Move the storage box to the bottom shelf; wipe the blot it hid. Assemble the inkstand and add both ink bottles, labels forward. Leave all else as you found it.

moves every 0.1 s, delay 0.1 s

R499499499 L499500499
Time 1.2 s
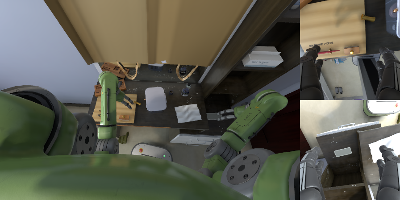C564 R629672298500600500402500522126t518426647i518574647m482574647r482426647e573624246 L456675326500600500598500478126t518574647i518426647m482426647r482574647e460630251

R499502499 L499502499
R500508499e500509500 L499508499e500509500
R500516499e500517500 L500516499e500517500
R499523499e500522500 L500523499e500522500
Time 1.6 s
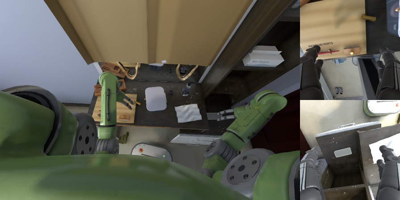C564 R629672298500600500402500521126t518426647i518574647m482574647r482426647e573624247 L456676326500600500598500478126t518574647i518426647m482426647r482574647e460629251

R499526500e499524500 L500526500e500523500
R499524499e500524500 L499524500e500523500
R500522499e500523500 L499522499e500523500
R500521499e500522500 L499522499e500523500
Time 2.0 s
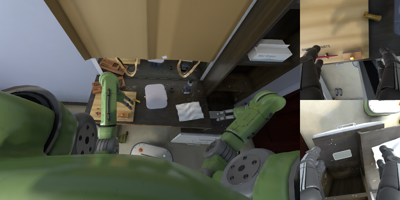C564 R629673298500600500402500521126t518426647i518574647m482574647r482426647e573624246 L456677326500600500598500478126t518574647i518426647m482426647r482574647e460629251

R499521499e500522500 L500522499e500523500
R499518499e500521500 L500518499e500521501
R499511499e500515501 L500511499e500515501
hold
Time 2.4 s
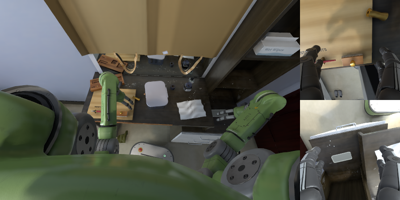C564 R629673298500600500402500521126t518426647i518574647m482574647r482426647e573624246 L456676326500600500598500478126t518574647i518426647m482426647r482574647e460630251

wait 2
L499500499
hold
Lt500501500i500499500m500499500r500501500
Lt500508496i500492496m500492496r500508496
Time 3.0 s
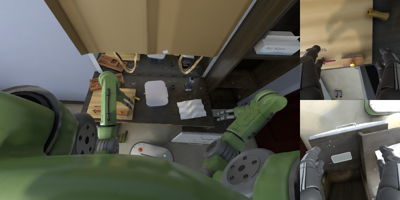C564 R629672298500600500402500522126t518426647i518574647m482574647r482426647e573625246 L456676326500600500598500478126t518574647i518426646m482426646r482574646e460630251

Lt500517489i500482490m500482490r500518490
Lt500524483i500476484m500476484r500524484
Lt500519484i500479485m500479485r500521485
Lt500511490
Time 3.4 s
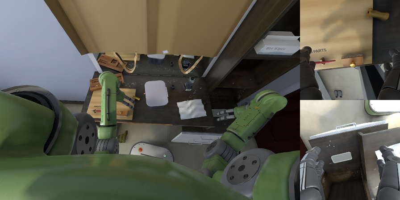C564 R629672298500600500402500521126t518426647i518574647m482574647r482426647e573625246 L456676326500600500598500478126t518594634i518407636m482407636r482593636e460630251

hold
hold
hold
B500499501
B498494503
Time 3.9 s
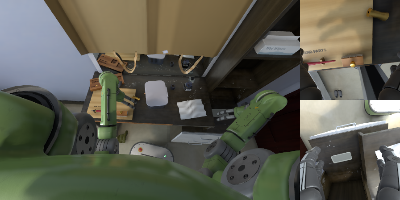C564 R629672298500600500402500521126t518426647i518574647m482574647r482426647e573625246 L456676326500600500598500478126t518601627i518400630m482400630r482600630e460630251

B496487506
B494480509
B493474512
B491467515
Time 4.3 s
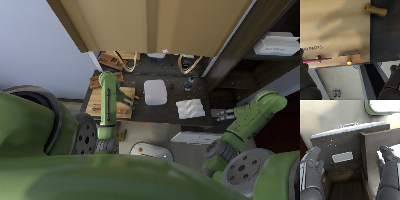C564 R629672298500600500402500522126t518426647i518574647m482574647r482426647e574625246 L457676325500600500598500478126t518601627i518400630m482400630r482600630e461630250

B489460518
B488454521
B487450524
B485446526
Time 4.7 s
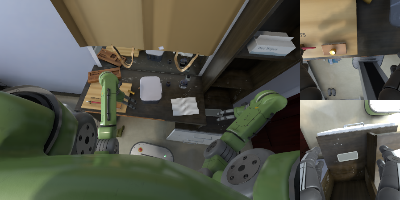C564 R629672298500600500402500522126t518426647i518574647m482574647r482426647e572625247 L456676326500600500598500478126t518601627i518400630m482400630r482600630e458630252

B484441528
B484438529
R501500499 B483436530
B482434531
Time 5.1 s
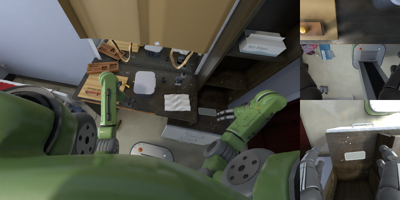C564 R629672298500600500402500522126t518426647i518574647m482574647r482426647e571625248 L456676326500600500598500478126t518601627i518400630m482400630r482600630e457630253

B483433531
B483432531
B482433531
B482434531
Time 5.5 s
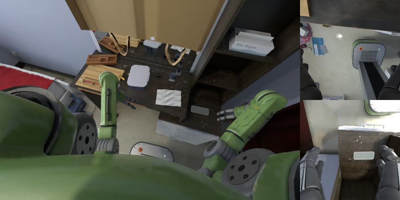C564 R629672298500600500402500521126t518426647i518574647m482574647r482426647e573625247 L456676326500600500598500478126t518601627i518400630m482400630r482600630e459630251

B483436530
B484440529
B485443527
B486447525
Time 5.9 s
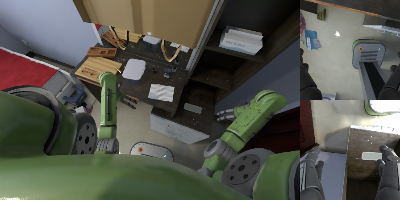C564 R628672298500600500402500521126t518426647i518574647m482574647r482426647e570625248 L456676326500600500598500478126t518601627i518400630m482400630r482600630e456630253

B487452522
B489457520
B490463517
B492469515
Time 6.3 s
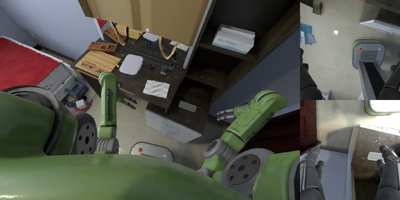C564 R628672298500600500402500521126t518426647i518574647m482574647r482426647e571625248 L456676326500600500598500478126t518601627i518400630m482400630r482600630e457630253

B493476511
B495483508
B497490505
hold
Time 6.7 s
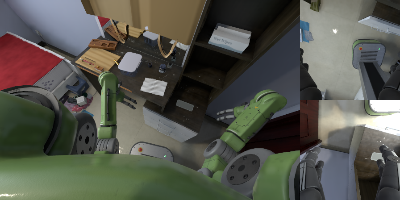C564 R628672298500600500402500521126t518426647i518574647m482574647r482426647e572625247 L455676326500600500598500478126t518601627i518400630m482400630r482600630e458630252

hold
hold
hold
hold
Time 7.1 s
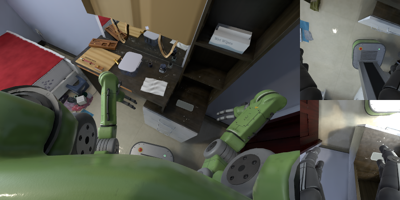C564 R629672298500600500402500521126t518426647i518574647m482574647r482426647e574625246 L456676326500600500598500478126t518601627i518400630m482400630r482600630e460630251

R503495500501499499500 L500499504503500499500t500499501i500501501m500501501r500499501
R505489503502499497500 L499499512507501498500t500495504i500506503m500506503r500494503
R509479508503498493500 L497499524513501496500
R513470512504497491500 L496500535519502494500t500495504i500506503m500506503r500494503
